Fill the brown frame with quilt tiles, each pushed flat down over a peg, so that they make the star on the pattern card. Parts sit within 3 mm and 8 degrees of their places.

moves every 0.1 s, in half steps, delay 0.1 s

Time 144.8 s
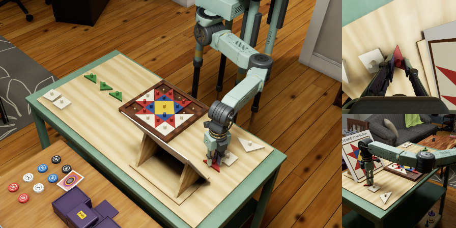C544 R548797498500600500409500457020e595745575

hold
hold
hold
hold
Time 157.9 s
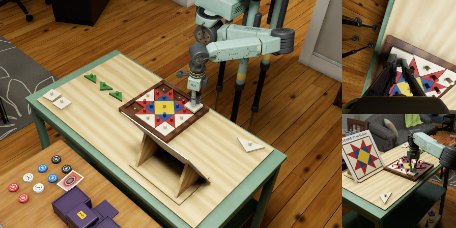C544 R532791574500600500467500406011e619729600

R500512500
R500510500
R500510500
R500510500
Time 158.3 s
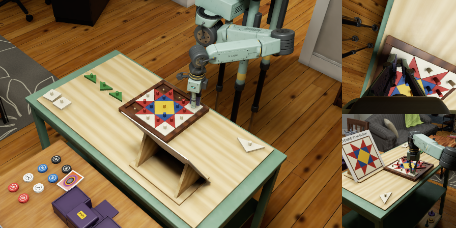C544 R532793574500600500467500406011e619730600

R500508500
R500506500
hold
hold
R500500500
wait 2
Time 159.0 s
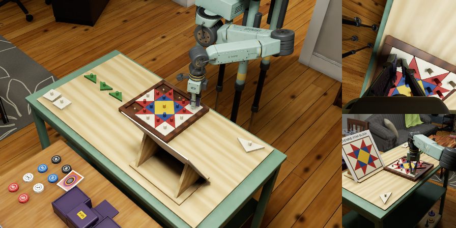C544 R532794574500600500467500406011e619730600

hold
R500500500500500500513
hold
hold
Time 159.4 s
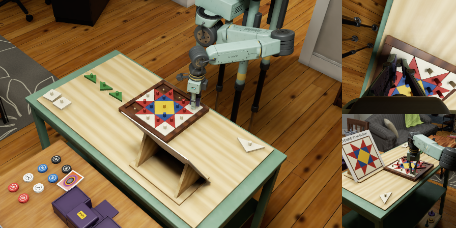C544 R532794574500600500467500406017e619730600

hold
hold
hold
R500488498
R504462497
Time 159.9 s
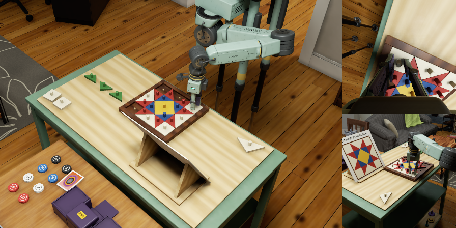C544 R532794574500600500467500406024e619730600

R516446487
R544450461
R567468437
R579484425
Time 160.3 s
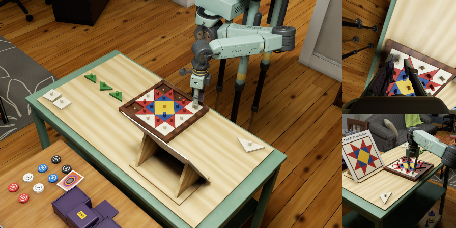C544 R538784568500600500467500406024e622728605

R583494424
R583498424500502498500
R585500424
R583502424
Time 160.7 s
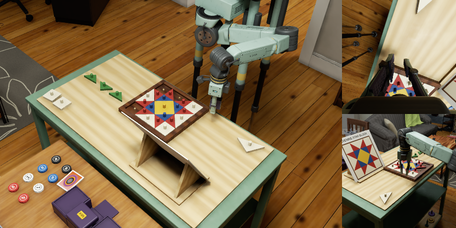C544 R556782552500600500466500406024e626732609

R583502422
R581502424
R583502424
R578506429
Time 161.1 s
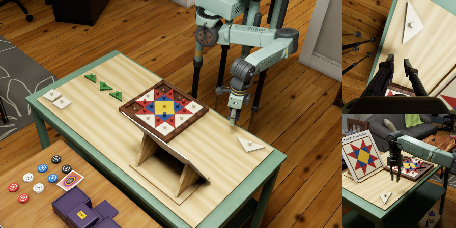C544 R573782536500600501466501406024e626735607

R567512437
R544520457498502498500
R526520474
R510512488
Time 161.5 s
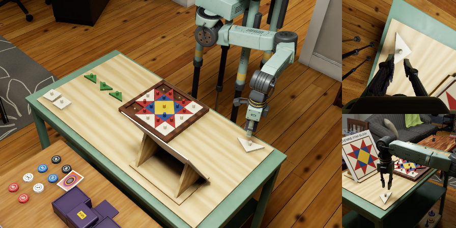C544 R586785524500600501466500406024e624737605

hold
R500500500
hold
hold
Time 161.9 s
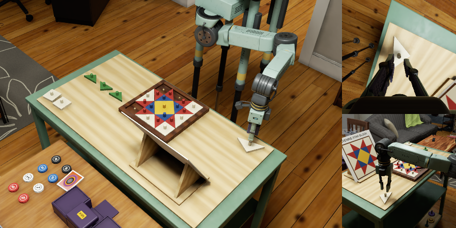C544 R587786524500600500466500406024e624737605

R500518498
R502536498
R502546500
R500542500
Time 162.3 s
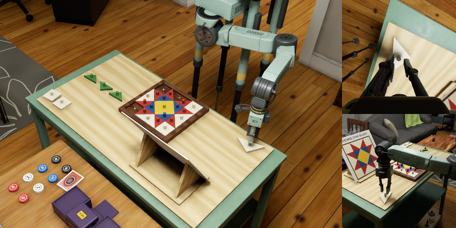C544 R587792523500600500466500406024e625740605

R500532500
R500522500
R500510500
hold
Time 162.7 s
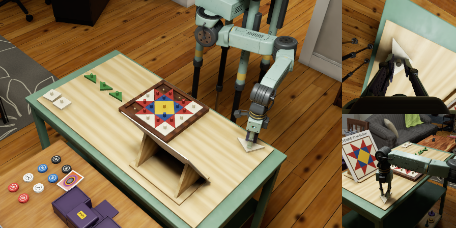C544 R587797523500600500466500406024e625743605

R500500500
hold
R500500500500500500483
hold
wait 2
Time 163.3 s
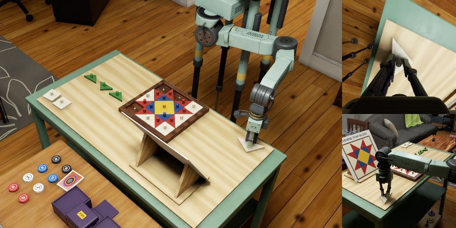C544 R587797523500600500466500406013e625743605

hold
hold
hold
hold
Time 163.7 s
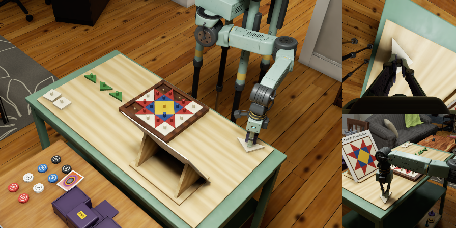C544 R587797523500600500466500406011e625743605

R500494500
R500468500
R496440503
R481426519500502500500
R462424538500504500500
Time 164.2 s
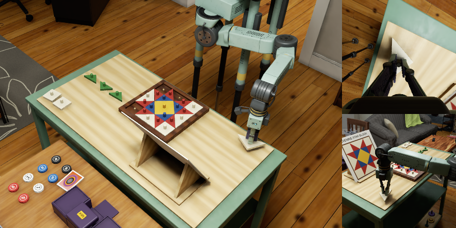C544 R586789524500600500466500406011e625737605

R442446556502508500500
R430472568502510502500
R423490575502510502500
R423496575502510502500
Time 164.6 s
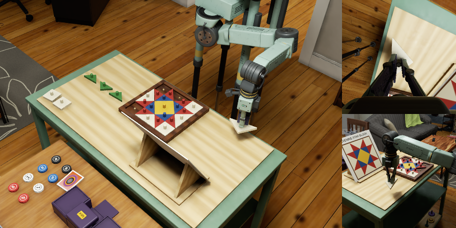C544 R573779536500600499460499408011e626732609

R419500578502510500500
R421502575502510500500
R421502575502510502500
R423500575500510502500
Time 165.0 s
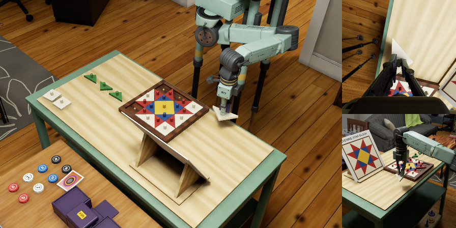C544 R556779553501600500453500412011e625730609

R421500577500510502500
R421500575502510502500
R421502575502510502500
R421502575502510502500e466474467
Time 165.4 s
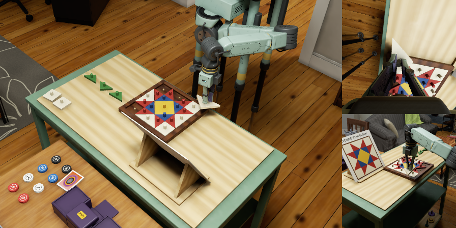C544 R539779569501600499447500415011e621727604

R419502578502510502500
R424506573502510502500
R431524566500508502500
R443540551500506502500
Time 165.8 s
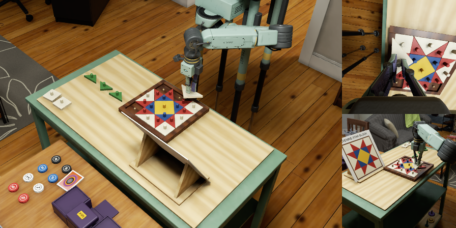C544 R523780585501600500441500419011e611721595

R466546530
R489540510502502502500
R500524502
R500508500
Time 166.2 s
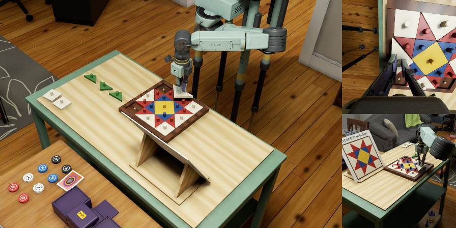C544 R517789591500600501439501421011e608723591

hold
hold
hold
R500502498
R498506498500502500500
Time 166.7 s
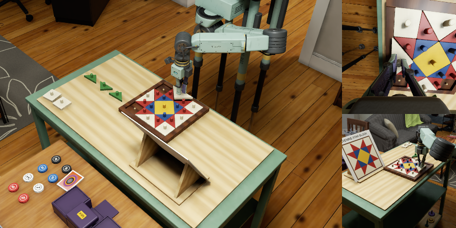C544 R517789591500600500439500421011e608723591

R498508500
R498510500
R500510500
R500512500
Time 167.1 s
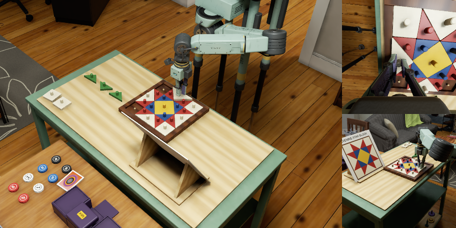C544 R517791591500600501438500421011e607724590

R500512500
R500510500
R500508500
R500508500
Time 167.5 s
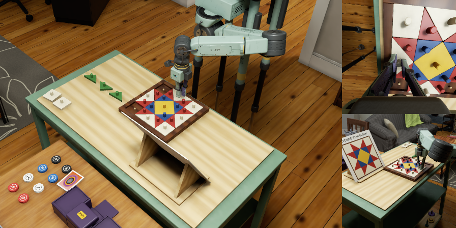C544 R517794591500600501438500421011e607725590

R500506500
hold
hold
R500500500
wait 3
R500500500500500500513
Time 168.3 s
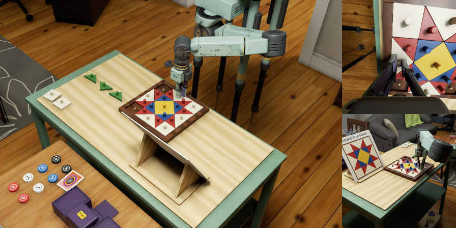C544 R517794591500600500438500421011e607725590

hold
hold
hold
R500490500
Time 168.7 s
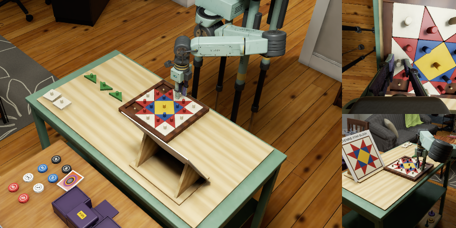C544 R517794591500600500438500421024e607725590

R500466500
R500450500
R500448500
R500460500
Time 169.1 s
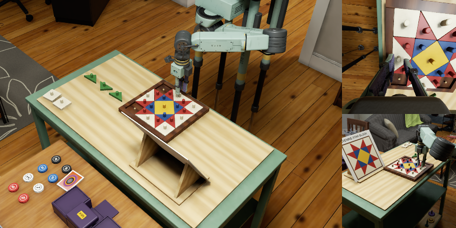C544 R517785591500600500438500421024e608722591

R500480500
R500494498
hold
R500500500
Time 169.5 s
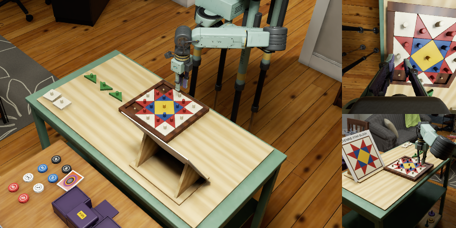C544 R517782590500600500438500421024e607721592

B500499500
B501494500
B501486500
B502477500
B503469500
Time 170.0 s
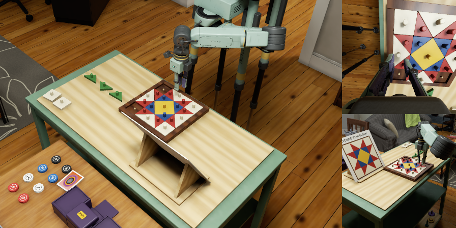C544 R514782593500600501438500421024e603721595

B503465500
B503463500
B503462500
B503464500
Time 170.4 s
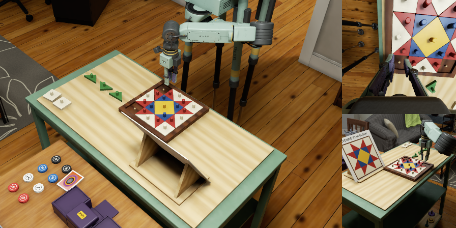C544 R502782602500600500438500421024e591721605

B503468500
B503473500
B502481500
B501488500
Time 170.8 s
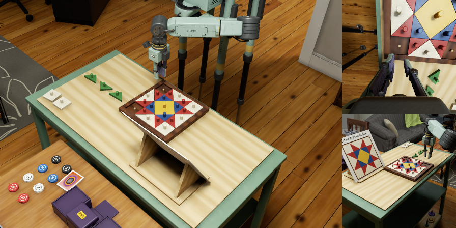C544 R491782610500600500438500421024e581721612

hold
hold
hold
hold
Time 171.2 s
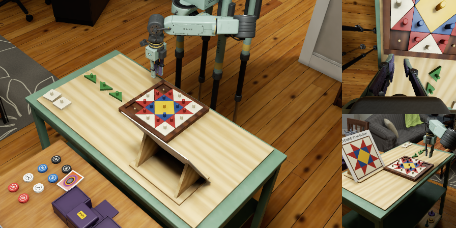C544 R490782612500600500438500421024e581721613

hold
hold
R468496491e468516465
R436496480e433520438
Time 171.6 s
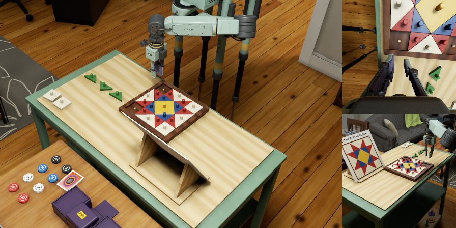C544 R490782612500600500438500421024e581721613

R411500474500498500500e411502435
R398502472
R394500468
R391500467498498500500e390520446
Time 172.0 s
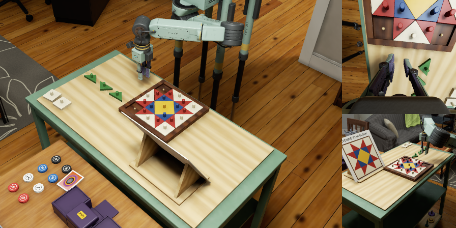C544 R470782606500600501439501421024e557721597

R392500469e391530452
R392500469
R392500469498498502500
R392500469
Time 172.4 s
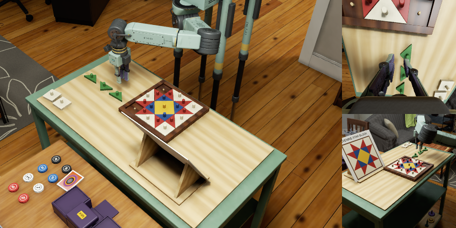C544 R447782599501600501440501420024e533725589

R391500467498498502500
R391498467
R392500469498498502500
R394500468
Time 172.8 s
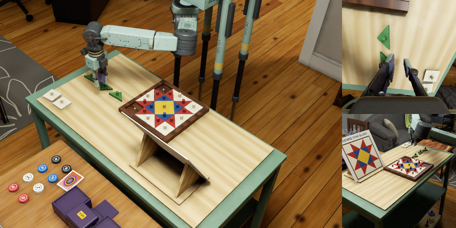C544 R423782592501600501441501419024e510727589

R391500467498498502500
R391500467
R398506470498498500500
R404510471e398510545
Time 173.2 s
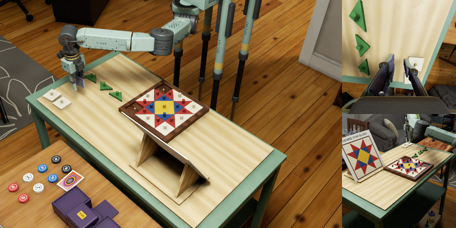C544 R401782585501600502442502418024e486730596

R429516477
R455518485
R478514491
hold
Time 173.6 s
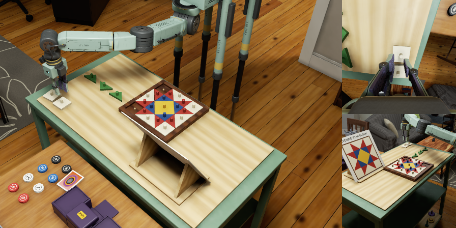C544 R387785581501600501443502418024e474733602

hold
hold
hold
R502518498
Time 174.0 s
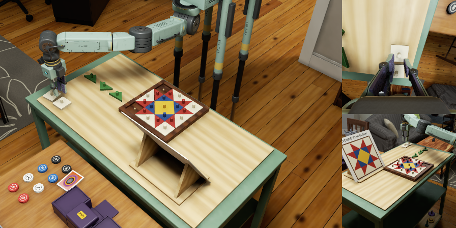C544 R387785581501600501443501418024e474733602

R503536495
R503548495
R502546498
R500536500
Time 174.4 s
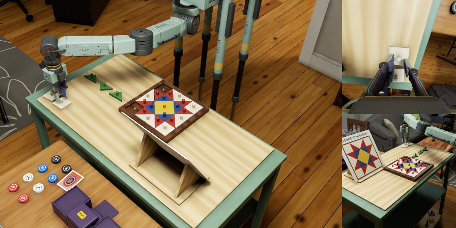C544 R387792580500600500443501418024e475735601

R500522500
R500510500
R500504500
hold
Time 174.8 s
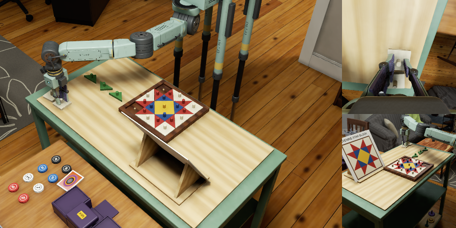C544 R387797580500600500443501418024e475738600

hold
R500500500500500500483
hold
hold
hold
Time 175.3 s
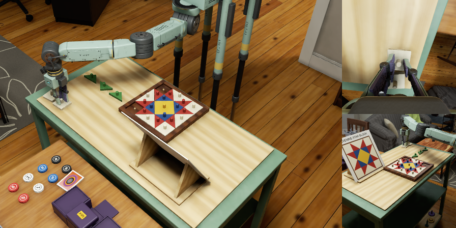C544 R387797580500600500443501418015e475738600

hold
hold
hold
hold
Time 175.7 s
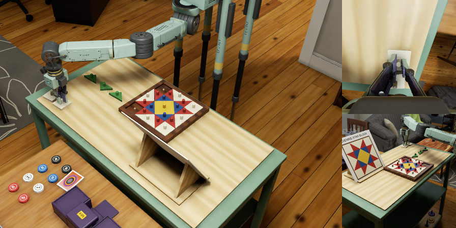C544 R387797580500600500443501418010e475738600

R500494500
R500470500
R504442499
R524426498
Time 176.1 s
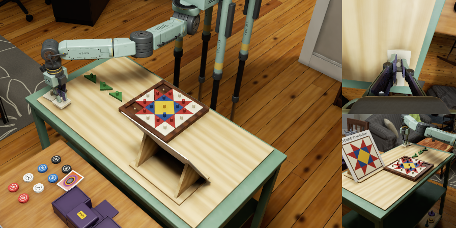C544 R388791580500600500443500418010e475735600

R550424494
R576442492500502500500
R593468489
R603488488502504500500
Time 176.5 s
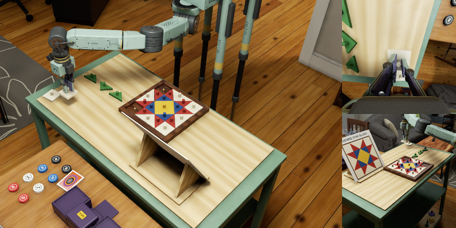C544 R402779579500600499442499419010e491727595

R604496490
R604500490502502498500
R608502489502502498500
R606502489502504498500
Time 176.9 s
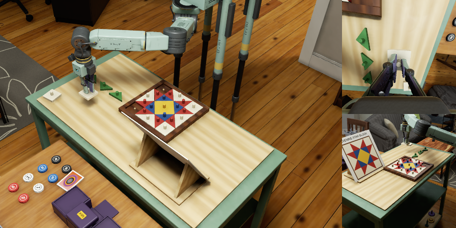C544 R422778577500600499440499420010e509725590

R603500488
R605500487502504500500
R606502489
R604504490502502498500
